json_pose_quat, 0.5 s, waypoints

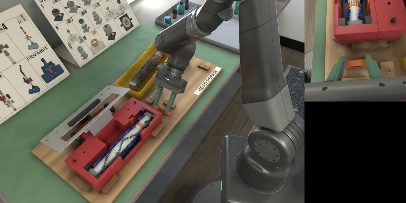R 408 -168 906, 24 52 -82, 90 -43 -1, 43. Base. Camera 306 434 1600, 15 -66 -74, -98 -19 -3
{"arm": {"position": [0.408, -0.168, 0.906], "rotation": [0.163, -0.806, -0.509, -0.253], "gripper": 0.043}, "base": [0.000, 0.000, 0.000]}

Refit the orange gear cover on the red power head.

{"arm": {"position": [0.408, -0.168, 0.899], "rotation": [0.160, -0.809, -0.506, -0.254], "gripper": 0.003}, "base": [0.000, 0.001, 0.000]}
